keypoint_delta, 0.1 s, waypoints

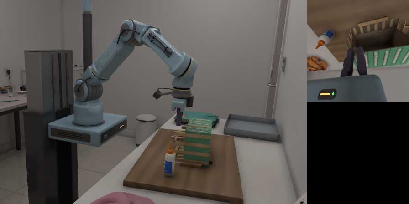R 104 279 961, -1 100 0, 23 0 97, 10. Base. Camera 451, 1 22 98, 100 -4 0

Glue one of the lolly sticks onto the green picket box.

R499501490505500508500500489 B500500500
